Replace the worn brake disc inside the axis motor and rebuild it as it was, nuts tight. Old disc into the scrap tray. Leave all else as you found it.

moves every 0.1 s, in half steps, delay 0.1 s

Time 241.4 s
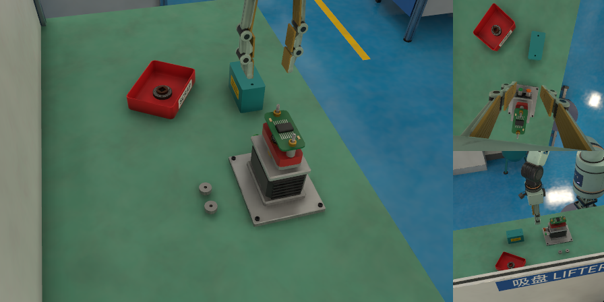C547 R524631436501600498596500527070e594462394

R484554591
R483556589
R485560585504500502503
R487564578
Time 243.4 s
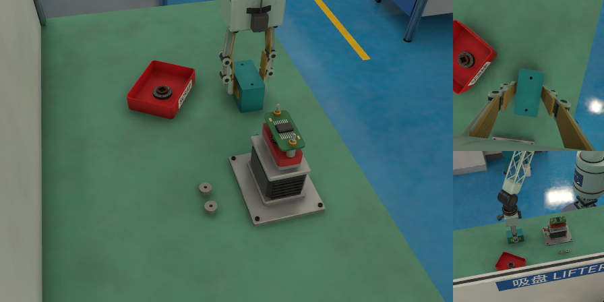C547 R517670470500600500596500527073e578496422

hold
R500500500500500500478
hold
hold
hold
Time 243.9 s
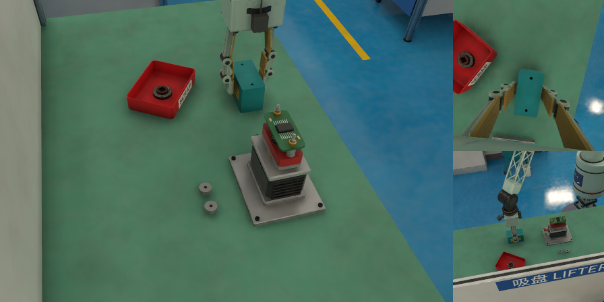C547 R517670470500600500596500527065e578496422

hold
hold
R502490499
R500474497500500500490
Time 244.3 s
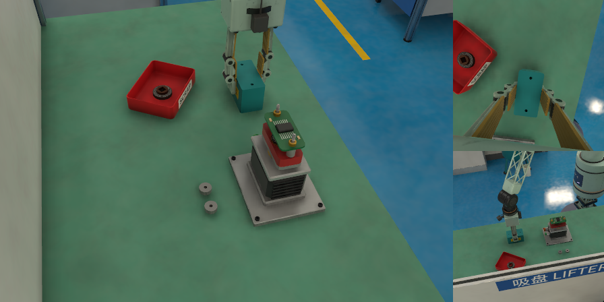C547 R518670470500600500596500527057e578496422

R501448494
R502422486
R505408474
R508408458
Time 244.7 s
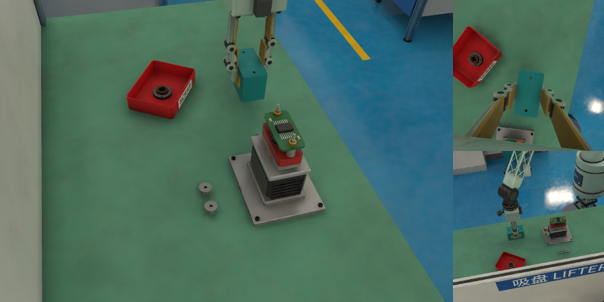C547 R518657468499600500596501527057e581489419

R510414447
R512418437
R512422430
R512430427
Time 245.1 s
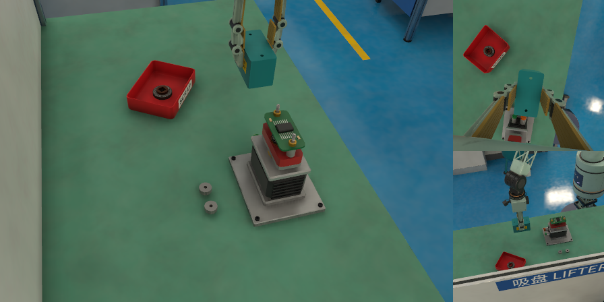C547 R520639456499600501596501527057e589474407

R514434423498502497500
R516438419
R515440415
R516446412
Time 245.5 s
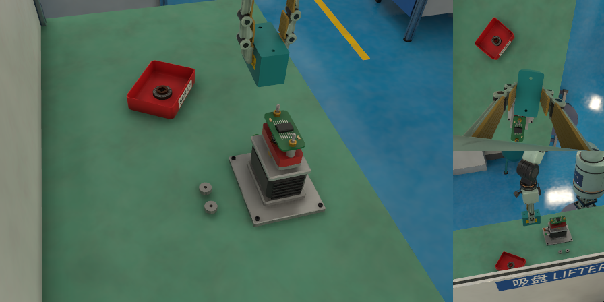C547 R523625439499600502597500526057e596461394

R516452409
R518456408
R517464404
R515474402
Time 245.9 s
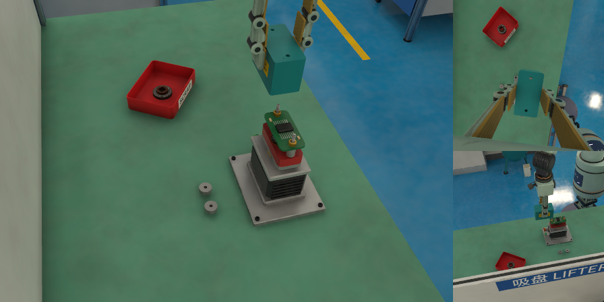C547 R527615420499600502597500526057e603451380

R516494409
R514516423
R508534448
R503540475
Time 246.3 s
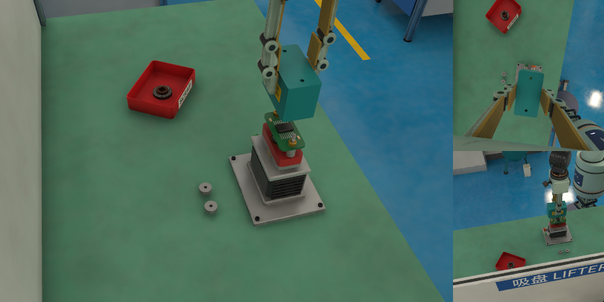C547 R530615402500600502597500526057e607446370

R501532492
R500516500
R500502500
hold
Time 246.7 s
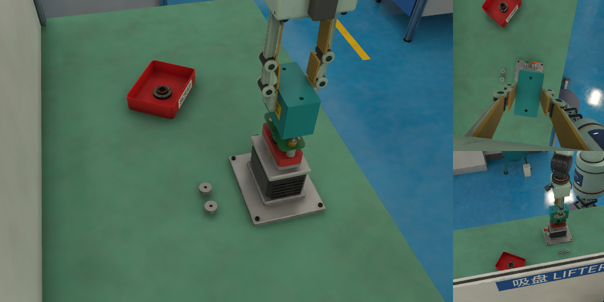C547 R530621400500600500597500526057e603448370

hold
R500510500
R500522500
R500532500
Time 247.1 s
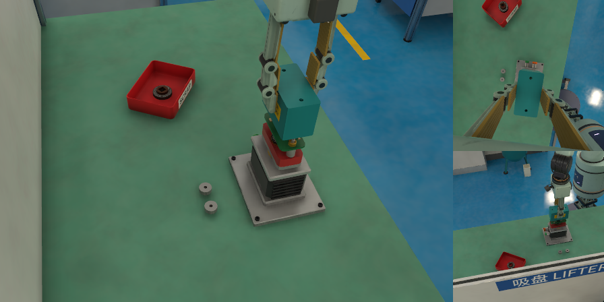C547 R530622400500600500597500526057e602448370

R502534499
R500536500
R500534500
R500534500
